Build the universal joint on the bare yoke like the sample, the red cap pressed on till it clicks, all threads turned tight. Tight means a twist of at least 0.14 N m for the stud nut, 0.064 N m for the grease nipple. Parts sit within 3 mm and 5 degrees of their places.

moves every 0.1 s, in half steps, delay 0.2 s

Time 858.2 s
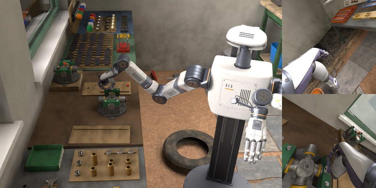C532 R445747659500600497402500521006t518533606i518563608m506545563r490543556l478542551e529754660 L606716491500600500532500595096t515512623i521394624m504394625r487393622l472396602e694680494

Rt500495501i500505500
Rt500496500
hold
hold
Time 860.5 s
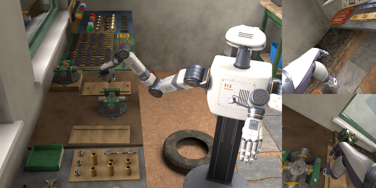C532 R446733666499600497403500525014t518527607i517568607m506543574r490541566l479540559e523746665 L601716492500600500535500594096t515512623i521394624m504394625r487393622l472396602e690680492

B507489436
B507487430
B508486427
B509488428
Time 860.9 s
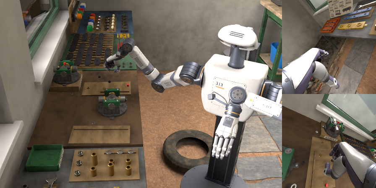C532 R454733697499600497409500542014t518527607i517568607m506543574r490541566l479539560e529746681 L575716497500600500551500586096t515512623i521394624m504394625r487393622l472396602e666680483

B509489430
B509490434
B509491441
B507493451
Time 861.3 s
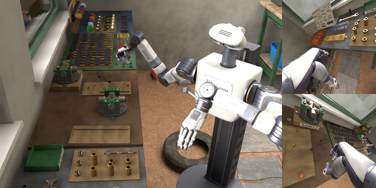C532 R470733731498600497421501561014t518527607i517568607m506543574r490541566l479539560e540746699 L544716510500600500569500573096t515512623i521394624m504394625r487393622l472396602e630680476

B506495463
B504497475
B501499489
hold
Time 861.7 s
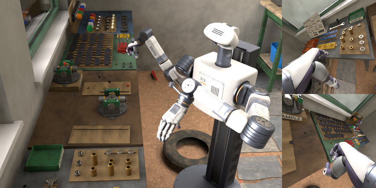C532 R484733750498600497430501571014t518527607i517568607m506543574r490541566l479539560e550746710 L527716521500600500578500562096t515512623i521394624m504394625r487393622l472396602e604680475

hold
hold
hold
hold
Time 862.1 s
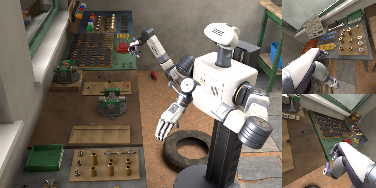C532 R486733751498600498431500572014t518527607i517568607m506543574r490541566l479539560e552746711 L527716521500600500579500561096t515512623i521394624m504394625r487393622l472396602e601680475

hold
R493494483t500498500i500501500
R485488463e504490506
R473478434500498500500t499499500e515474519
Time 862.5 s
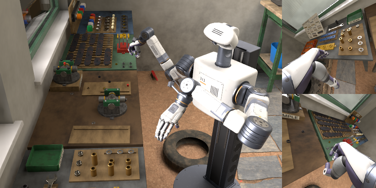C532 R486733751498600498431500572014t518527607i517568607m506543574r490541566l479539560e552746711 L526716521500600500579500561096t515512623i521394624m504394625r487393622l472396602e601680475

R465470409500496500500e518456531
R460466395500496500500e513440539
R458466390500496500500e505422542
R456468388e495404544
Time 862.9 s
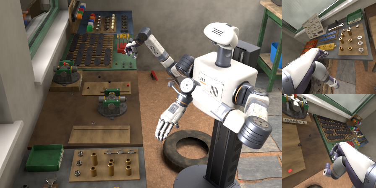C532 R479728735498600498429500571016t517525607i517569607m506543574r490541566l479539560e554741714 L526716521500600500579500561096t515512623i521394624m504394625r487393622l472396602e601680475

R455470386500496500500e479396539
R455478386e466394529
R455488386498496500500e454396519
R455496384498496500500e443398508
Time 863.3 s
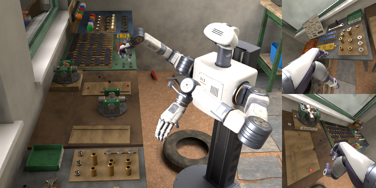C532 R470721712498600499428499569016t517525607i517569607m506543574r490541566l479539560e553722723 L526716521500600500579500561096t515512623i521394624m504394625r487393622l472396602e601680475

R455498386e426408494
R455500384500496500500e411432483
R457502386e394466466
R455500386498496500500e389486453
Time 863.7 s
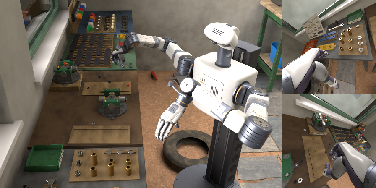C532 R461720687499600499426500568016t517525607i517569607m506543574r490541566l479539560e540700725 L526716521500600500579500561096t515512623i521394624m504394625r487393622l472396602e601680475

R455500386
R456504388500496500500
R456510390
R460530395500496500500
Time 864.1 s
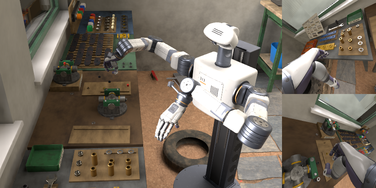C532 R451721663499600499425500566016t517525607i517569607m506543574r490541566l479539560e517695716 L526716521500600500579500561096t515512623i521394624m504394625r487393622l472396602e601680475

R463550405
R467568413500496500500
R466578415500496500500e447510438
R468584417e449510434
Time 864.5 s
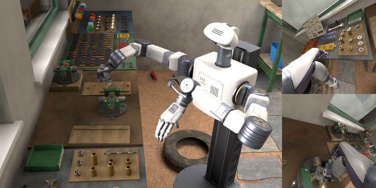C532 R442728641499600499423500564016t517525607i517569607m506543574r490541566l479539560e499695701 L526716521500600500579500561096t515512623i521394624m504394625r487393622l472396602e601680475

R468584417500498500500
R466584417500496500500
R468584419500496500500
R473578432
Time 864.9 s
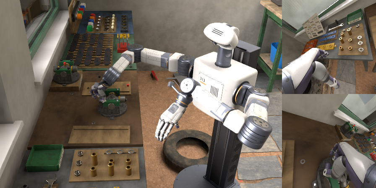C532 R436746623500600500422500562016t517525607i517569607m506543574r490541566l479539560e488698687 L526716521500600500579500561096t515512623i521394624m504394625r487393622l472396602e601680475

R480570444500498502500
R488548467500498502500
R495530488
R498512498
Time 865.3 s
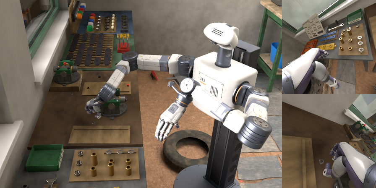C532 R430762609500600500420500561016t517525607i517569607m506543574r490541566l479539560e481704672 L526716521500600500579500561096t515512623i521394624m504394625r487393622l472396602e601680475

hold
hold
hold
hold
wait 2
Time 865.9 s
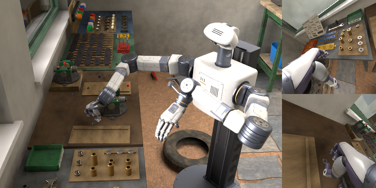C532 R430765609500600500420500560016t517525607i517569607m506543574r490541566l479539560e481706670 L526716521500600500579500561096t515512623i521394624m504394625r487393622l472396602e601680475

R500512500
R500524502
R500530502
R500528500
R502522500
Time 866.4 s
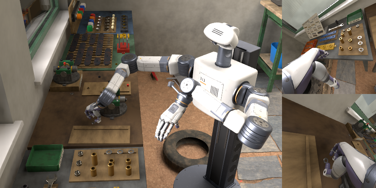C532 R430768609500600500420500560016t517525607i517569607m506543574r490541566l479539560e481707670 L526716521500600500579500561096t515512623i521394624m504394625r487393622l472396602e601680475

R500514500
R500506500
hold
hold
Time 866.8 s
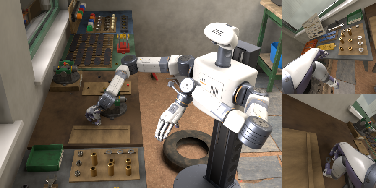C532 R430772609500600500420500560016t517525607i517569607m506543574r490541566l479539560e481708670 L526716521500600500579500561096t515512623i521394624m504394625r487393622l472396602e601680475

R500502500
Rt501505500i500496501
hold
Ri501495501
Ri501495500
Rt500501500i501495500
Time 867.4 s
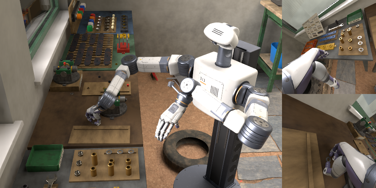C532 R430772609500600500420500560010t518529607i517565608m506543574r490541566l479539560e481708670 L526716521500600500579500561096t515512623i521394624m504394625r487393622l472396602e601680475

Rt500502500i500495500
Rt500503500i500495500
Rt500500499i500499499
Rt501503498i501497498m500500498r500500498l500501498
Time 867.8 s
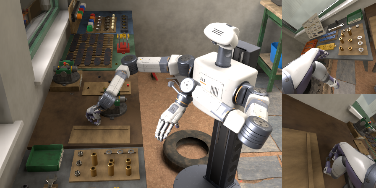C532 R430772609500600500420500560007t518531607i518561608m507543574r490541566l479539560e481708670 L526716521500600500579500561096t515512623i521394624m504394625r487393622l472396602e601680475

Rt500505497i501495497m500500497r500500497l501500497
Rm500500497r500500497l501500497
Rt500506497i501493497m500500497r500500497l501501497
Rm500500497r500500497l501500497
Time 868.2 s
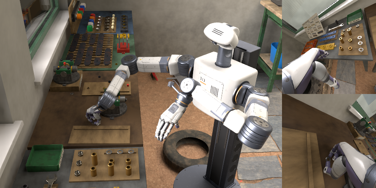C532 R430772609500600500420500560006t518531607i518561608m507543571r490541563l479539557e481708670 L526716521500600500579500561096t515512623i521394624m504394625r487393622l472396602e601680475

Rm500500497r500500497l500500498
Rm500500497r500500497l500500498
hold
R500498500m500500497r500501498l500501498
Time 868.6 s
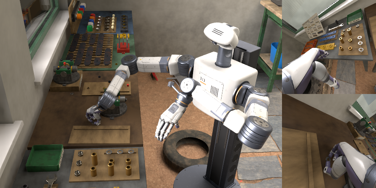C532 R430772609500600500420500560006t518531607i518561608m507543567r490540560l479539554e481708670 L526716521500600500579500561096t515512623i521394624m504394625r487393622l472396602e601680475

R500492500
R500478502e498482502
R500462502m500501499r499501499l500501499e498482502
R504442506500506500500e500480506
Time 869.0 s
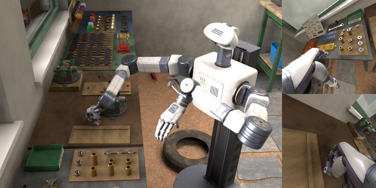C532 R430771609500600500420500560006t518531607i518561608m507543564r490541557l479540552e481708670 L526716521500600500579500561096t515512623i521394624m504394625r487393622l472396602e601680475

R509426511500512498500
R513414515500518500500m500501499r500501499l500501499
R518410521500522500500
R526418530500522500500
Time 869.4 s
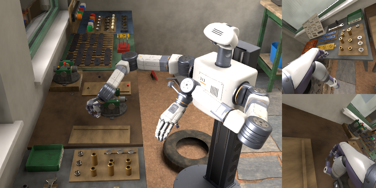C532 R431757610500600500424500565007t518531607i518561608m507544563r490542557l478541551e481704671 L526716521500600500579500561096t515512623i521394624m504394625r487393622l472396602e601680475

R533432537500522500500
R542460549502522500500e513478535
R548482558502522500500e518472548
R544502554500518498500e523476546 Le500500500
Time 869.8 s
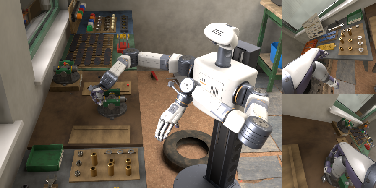C532 R437741617499600499436500577007t518531607i518561608m507545563r490543556l478542551e482699675 L526716521500600500579500561096t515512623i521394624m504394625r487393622l472396602e601680475

R535512541500512498500e519486536
R518514521500506498500t499505497
R505512508t499503498i501495498l500500501
R502508502t500502499i501496499m500499502r500500501l501499502
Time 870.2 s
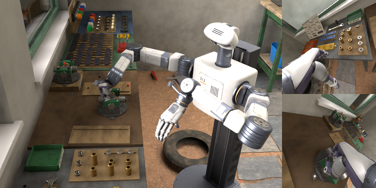C532 R446742628499600500445500583007t518531607i518561608m507545563r490543556l478542551e486694684 L526716521500600500579500561096t515512623i521394624m504394625r487393622l472396602e601680475

Ri501496498m500499503r500499502
R500500500r500499502l501499502
Rt499502498m500500502r500500502
hold
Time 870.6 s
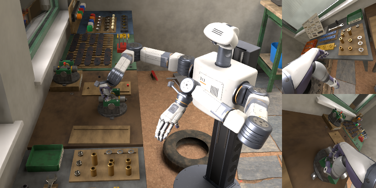C532 R447743628500600500445500584007t518531607i518561608m507544565r490542558l479541552e487695685 L526716521500600500579500561096t515512623i521394624m504394625r487393622l472396602e601680475

hold
hold
R500504500498500502500
R502508500498500504500
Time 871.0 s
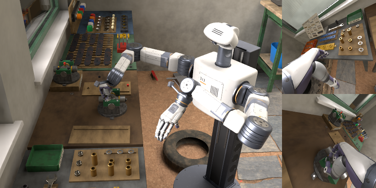C532 R446743628500600500445500584007t518531607i518561608m507544566r490542559l479541553e487695685 L526716521500600500579500561096t515512623i521394624m504394625r487393622l472396602e601680475

R502510500
R500510500
hold
hold
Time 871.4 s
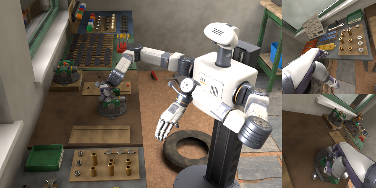C532 R447745628498600499445500584007t518531607i518561608m507544566r490542559l479541553e487695686 L526716521500600500579500561096t515512623i521394624m504394625r487393622l472396602e601680475

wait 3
R500500498
hold
R498500498
hold
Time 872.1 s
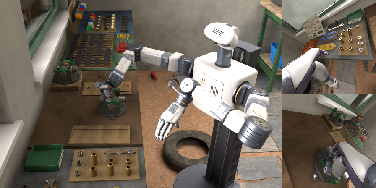C532 R447745628498600499445500584007t517531607i518561608m507544566r490542559l479541553e487695686 L526716521500600500579500561096t515512623i521394624m504394625r487393622l472396602e601680475

Rt500502499i501495498
Ri501494497
R500504500t501503498i501493497m500500498r500500498l500500499
R500508498t501504498l500501498
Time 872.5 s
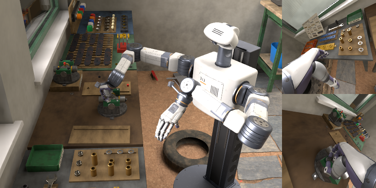C532 R447745628498600499445500584006t517532607i518561608m507544566r490542559l479541553e487695685 L526716521500600500579500561096t515512623i521394624m504394625r487393622l472396602e601680475

R500508498t500505497i501492496m500501498r500501498
Rt500504498i501493497m500501498r500501498
Rt500505497i501492496l500500499
hold
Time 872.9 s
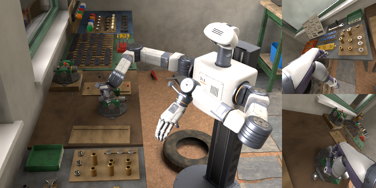C532 R447746628498600499445500584007t517531607i518561608m507544564r490542557l478542552e487696685 L526716521500600500579500561096t515512623i521394624m504394625r487393622l472396602e601680475

Rt500504498i501494497
Rt500501499i500498499
Rt500499500i500501500l500500501
Rt500496501i500503500
Rt500494501i500505500
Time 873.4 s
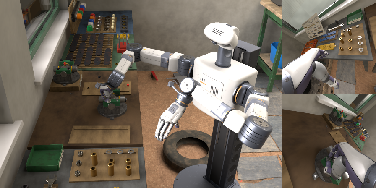C532 R447746628498600499445500584007t517531607i518561608m507545563r490543556l478542551e487696685 L526716521500600500579500561096t515512623i521394624m504394625r487393622l472396602e601680475

Rt500496500i499506500m500499505r500498503l501499503
Ri499503499m500498507r500498506l500499503
Rm500498508r500499504l501498505
Rm500500506r500500502l500500503
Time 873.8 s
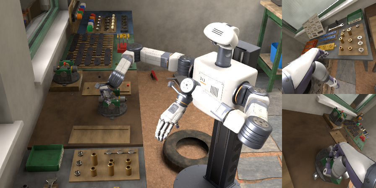C532 R447746628498600499445500584015t517526607i518567608m507545564r490542557l478541552e487696685 L526716521500600500579500561096t515512623i521394624m504394625r487393622l472396602e601680475

Rr500500502l500500502
Rl500500502
Rm500500501r500500502
Rr500500502
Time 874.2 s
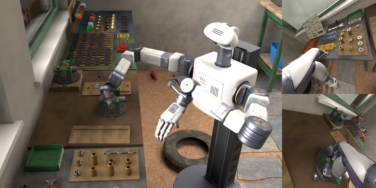C532 R447746628498600499445500584015t517526607i517567607m507544573r490541562l478540557e487696685 L526716521500600500579500561096t515512623i521394624m504394625r487393622l472396602e601680475

R500498500t500499499i500502500r500500502l501500501
R500492500r500500502
R500482502t500499500l501499501
R505474510500494500500r500499501
R514470523500488500500
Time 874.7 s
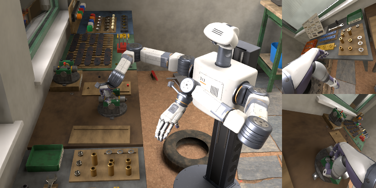C532 R447745628498600499445500584016t517525606i517569607m507543574r490541565l479540559e487696685 L526716521500600500579500561096t515512623i521394624m504394625r487393622l472396602e601680475

R525476542500476500500
R535488561500464500500
R542496573500456500500
R546500580500454498500
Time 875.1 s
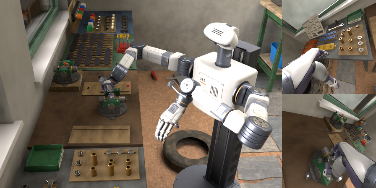C532 R450740634499600499435500576017t517525606i517569607m507543574r490540566l479539560e491695692 L526716521500600500579500561096t515512623i521394624m504394625r487393622l472396602e601680475

R546500582500452498500
R546500582500452500500e640514589
R548502580500452500500e649520574
R546506578502452500500e652520558
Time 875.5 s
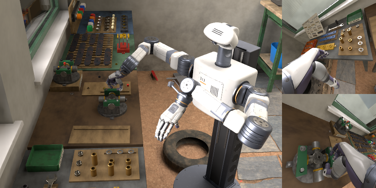C532 R460740651500600499413500549017t517525606i517569607m507543574r490540566l479539560e513696713 L526716521500600500579500561096t515512623i521394624m504394625r487393622l472396602e601680475

R539522567502452500500e645516541
R530542554502452500500
R519564538500452500500
R514582527500452500500
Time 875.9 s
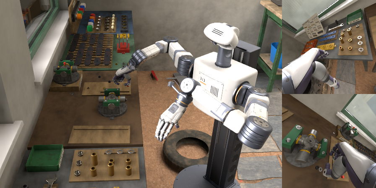C532 R469743666500600500401500516017t517525606i517569607m507543574r490540566l479539560e544700726 L526716521500600500579500561096t515512623i521394624m504394625r487393622l472396602e601680475

R509582517500458500500e540502501
R507572513500468500500
R503550508500482500500
R502530504500492500500
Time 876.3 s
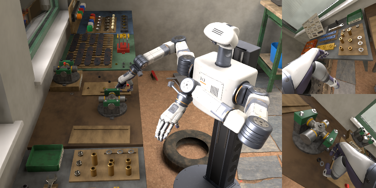C532 R472759671500600500401500483017t517525606i517569607m507543574r490540566l479539560e560699728 L526716521500600500579500561096t515512623i521394624m504394625r487393622l472396602e601680475

R500514498
hold
R500500500
hold
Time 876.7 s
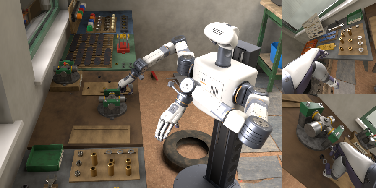C532 R472765672500600500403500477017t517525606i517569607m507543574r490540566l479539560e560699728 L526716521500600500579500561096t515512623i521394624m504394625r487393622l472396602e601680475

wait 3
R500512502
R500524502
R500530502
R502528500
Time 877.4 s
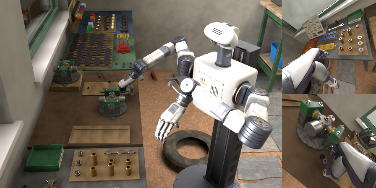C532 R472767672500600500403500477017t517525606i517569607m507543574r490540566l479539560e560699728 L526716521500600500579500561096t515512623i521394624m504394625r487393622l472396602e601680475

R502520500
R500512500
R498506500
hold
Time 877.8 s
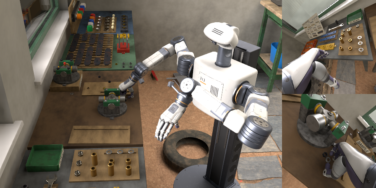C532 R473772673500600500403500477017t517525606i517569607m507543574r490540566l479539560e559700727 L526716521500600500579500561096t515512623i521394624m504394625r487393622l472396602e601680475

R500502500
hold
Rt500505500i500496501
hold
Ri500496501
Ri500495500
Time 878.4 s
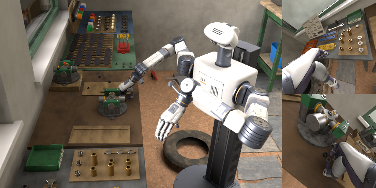C532 R472772672500600500403500477013t517527606i517567607m507543574r490540566l479539560e559701727 L526716521500600500579500561096t515512623i521394624m504394625r487393622l472396602e601680475

Rt500501500
Rt500502500i500495500
Rt500503500i500496501
Ri500498500
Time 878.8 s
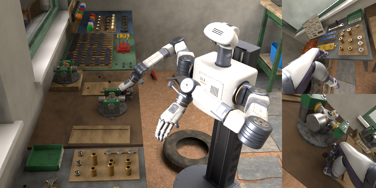C532 R472772672500600500403500477008t517530606i518562607m507543574r490540566l479539560e559701727 L526716521500600500579500561096t515512623i521394624m504394625r487393622l472396602e601680475

Rt500501499
Rt501503497i501496497m500500497r500501498l500500498
Rt501505497i501494497r500500497
Rm500500497r500500497l501500497
Rm500500497r500500497
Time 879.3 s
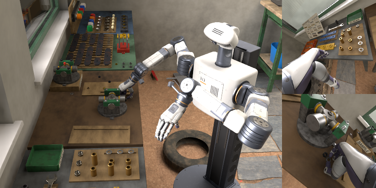C532 R472772672500600500403500477007t517531607i518561608m507544573r490540565l479539559e559701727 L526716521500600500579500561096t515512623i521394624m504394625r487393622l472396602e601680475

Rm500500497r500500497l501501497
Rm500500497r500500497
hold
R500498500m500500497r499500497l500500498
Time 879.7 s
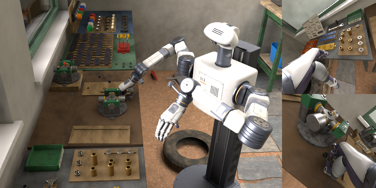C532 R472772672500600500403500477006t518531606i518561607m507544569r491540561l480539556e559701727 L526716521500600500579500561096t515512623i521394624m504394625r487393622l472396602e601680475

R500492500e506506500
R498478500m500500497r500501498l500500498
R500464500500498502500
R502444500500494500500
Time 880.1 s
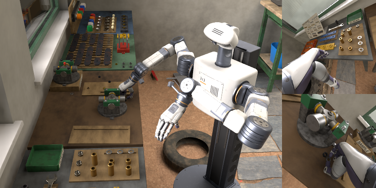C532 R472771673500600500403500477006t518531607i518561608m507544565r490540558l479540553e559701727 L526716521500600500579500561096t515512623i521394624m504394625r487393622l472396602e601680475

R500426500500488500500m500501499r499501499l500501499e512472501
R500414500500482500500e514474501
R498410498500478500500e512478499 Le500500500
R491418491500478500500r500502499l500501499e494484500 Le500502500
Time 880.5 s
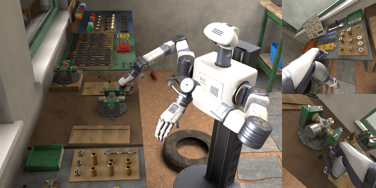C532 R472760673500600500404500473007t518531607i518561608m507544563r490541557l479540552e562697728 L526716521500600500579500561096t515512623i521394624m504394625r487393622l472396602e601680475

R482434479500478500500
R463458461500478500500
R452484448500478500500
R454502450498482498500
